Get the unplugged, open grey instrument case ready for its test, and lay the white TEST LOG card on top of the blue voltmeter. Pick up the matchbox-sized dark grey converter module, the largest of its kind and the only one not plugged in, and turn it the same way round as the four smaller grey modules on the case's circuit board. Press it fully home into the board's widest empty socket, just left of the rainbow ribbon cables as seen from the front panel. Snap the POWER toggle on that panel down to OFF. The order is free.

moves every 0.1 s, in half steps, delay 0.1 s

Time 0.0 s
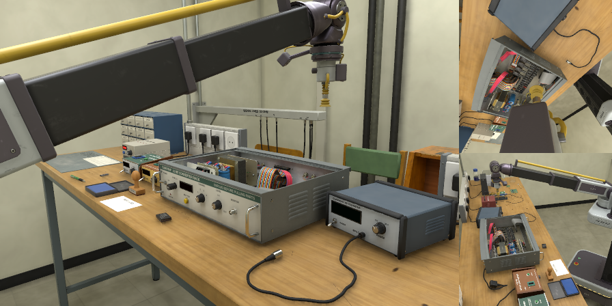C511 R551510444500600500489500401040e532469428

hold
R488506501500492500500
R472512505500480500500
R448524510500462500500
R424536514500446500500
R408544516500434500500
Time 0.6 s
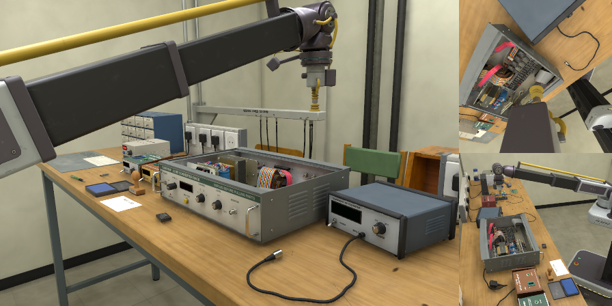C511 R543514445500600500508500400040e527472429

R400546517500430500500
R400546519500428500500
R400548519500426500500
R400548519500426500500
R398548518500428500500
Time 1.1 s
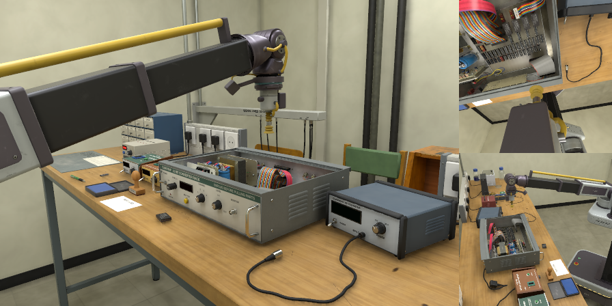C511 R518526450501600500566500425040e503483432

R398546518500428500500
R398548518499426502500
R400548519499426502500
R400548519500426500500
R398546518502426501500
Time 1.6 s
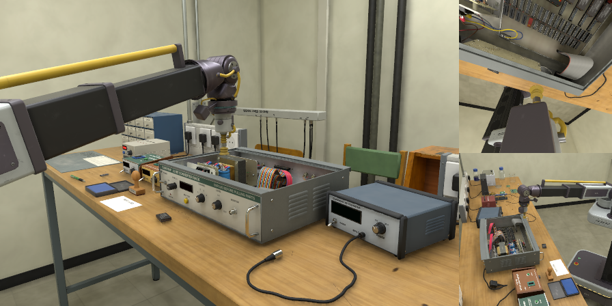C511 R494538454500600500596500474040e479494435

R400548519500428500500
R400548519500428500500
R400546519500426500500
R403548516499426502500
R412550516499430502500
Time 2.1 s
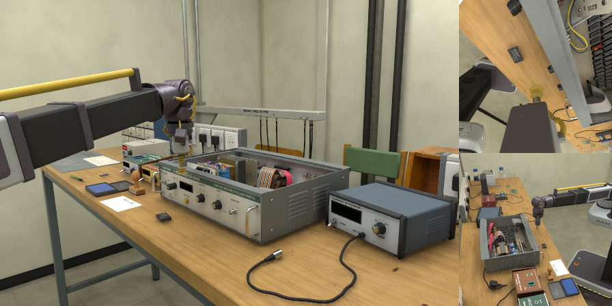C511 R468550459501600500592499538040e455505437

R435546513502444501500
R459538508502458501500
R481524503500476500500
hold
hold
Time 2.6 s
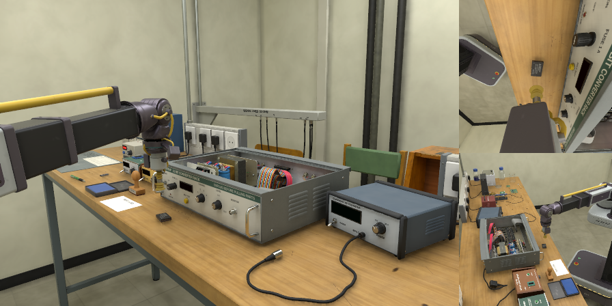C511 R453561462500600500566500575040e442514439

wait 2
R500502500
R502518501
R504538502
R505558502
R504568502
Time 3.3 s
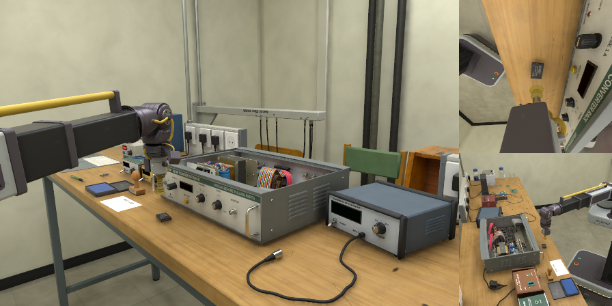C511 R453563462500600500566500575040e443518439

R504558502
R502542501500500500460
R500528500
R500522500
R500512500
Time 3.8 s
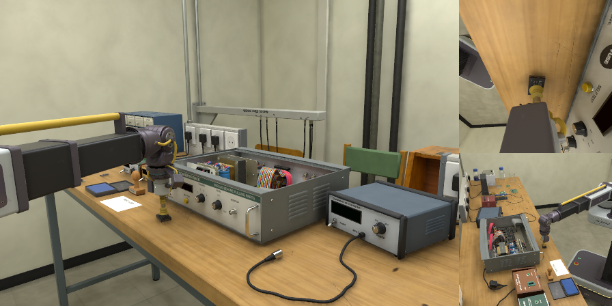C511 R454578462500600500566500575040e443529440

hold
hold
hold
R500496500
R500488500
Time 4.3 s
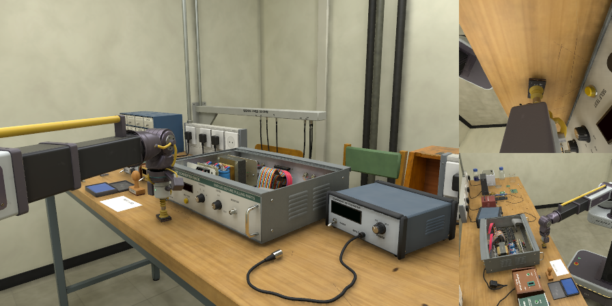C511 R454579462500600500566500575000e443530440

R500474500
R500460500
R500446500
R500440500
R499448497
